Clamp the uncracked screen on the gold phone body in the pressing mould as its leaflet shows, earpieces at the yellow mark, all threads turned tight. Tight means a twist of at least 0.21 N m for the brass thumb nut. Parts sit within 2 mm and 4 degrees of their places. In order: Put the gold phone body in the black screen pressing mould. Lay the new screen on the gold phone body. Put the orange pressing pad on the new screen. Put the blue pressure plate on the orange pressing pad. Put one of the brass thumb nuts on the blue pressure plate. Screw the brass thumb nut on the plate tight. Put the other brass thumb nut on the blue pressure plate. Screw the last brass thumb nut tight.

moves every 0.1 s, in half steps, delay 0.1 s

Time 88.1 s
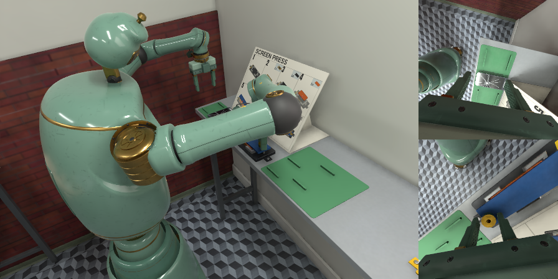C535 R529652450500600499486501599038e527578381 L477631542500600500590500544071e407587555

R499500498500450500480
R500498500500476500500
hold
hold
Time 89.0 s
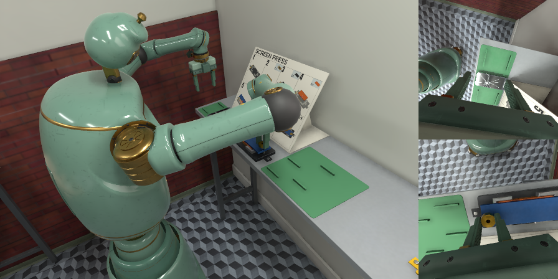C535 R529652450500600500455500590027e527577381 L477631542500600500590500544071e407587555

R500498500500622500500
R499498498498622501500e504522494
R499498498498622501500
R499498498498624501500
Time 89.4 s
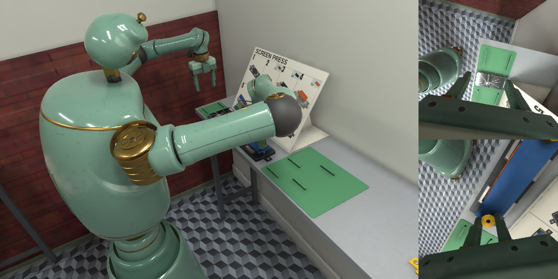C535 R529652450500600500541500591027e528580380 L477631542500600500590500544071e407587555

R499498498500624500500
R499498498498622501500
R499498498499624503500
R497498499501624502500
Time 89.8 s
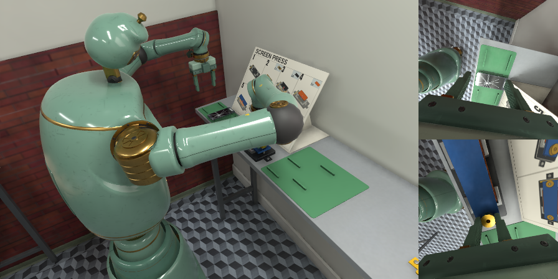C535 R529652450500600500597500525027e528584379 L477631542500600500590500544071e407587555

R497498499500624500500
R497498499499624503500
R497498499499624503500
R498498501500622500500
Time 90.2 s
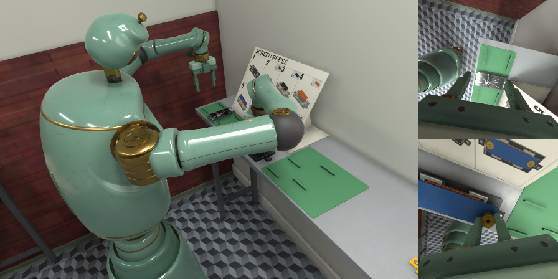C535 R529652450500600500579500439027e529589378 L478632542500600500590500544071e407587555

R498498501500622500500
R500498500501622502500
R500498500501624502500
R500498500499622503500
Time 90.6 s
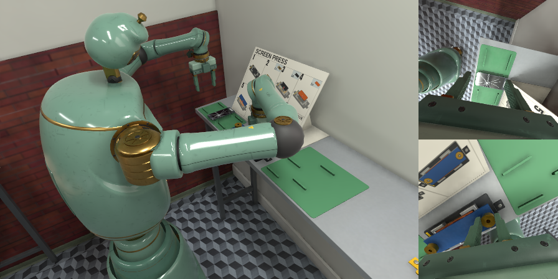C535 R529652450500600500502500400027e529593377 L477631542500600500590500544071e407587555

R498498501499622503500e497534503
R498498501500622500500
R500498500500622500500
R500498500501624502500
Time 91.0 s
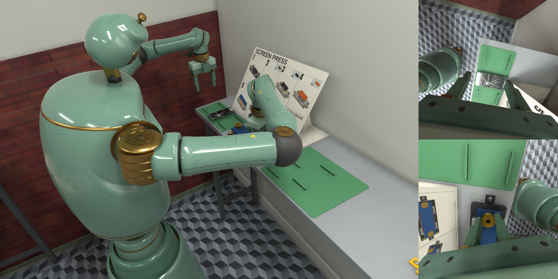C535 R529652449501600500424501435027e528600377 L477632542500600500590500544071e407587555

R500496500501618502500
R501496502501586502500
R501496502501552502511
R501496502500524500500
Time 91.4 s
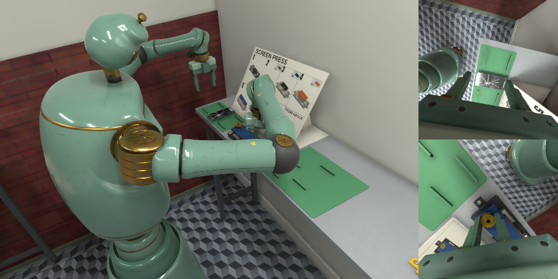C535 R529652449501600500400501509027e527605378 L477631542500600500590500544071e407587555

hold
hold
R497500499501490502500
R497500499500450500500
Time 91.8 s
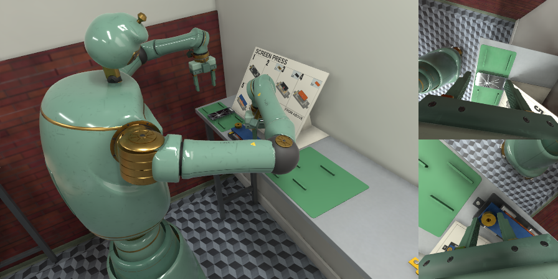C535 R529652450501600500402501520038e527606378 L477631542500600500590500544071e407587555

R499500498500406500500
R499498498500380500500
R499498498502376499500
R497498499502376499500
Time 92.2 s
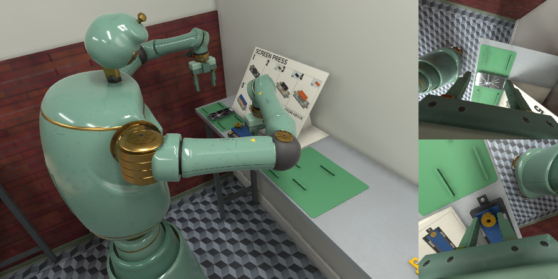C535 R529652450500600500407500464038e528602378 L477632542500600500590500544071e407587555

R497500499502378499500
R500500500502378499500
R500498500499378498500
R499498498499378498500
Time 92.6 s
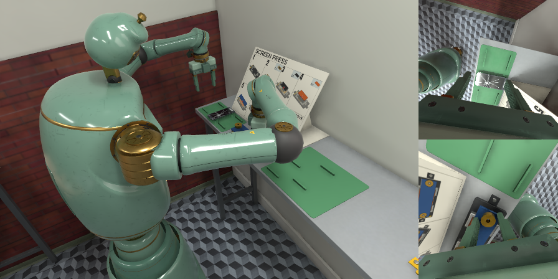C535 R529652450500600501470501405038e528596377 L477631542500600500590500544071e407587555

R497498499502376499500
R499500498503376501500
R499500498502378499500
R498498501502376499500
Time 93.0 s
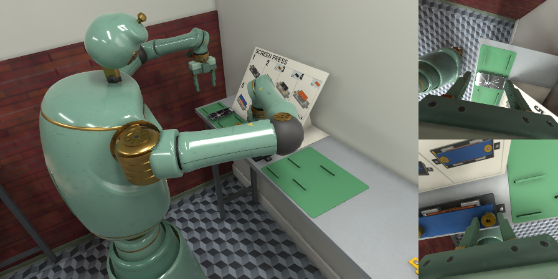C535 R529652450499600500555501417038e529590378 L477631542500600500590500544071e407587555

R498498501500376500500
R499498498500378500500
R499498498502378499500
R499498498502378499500
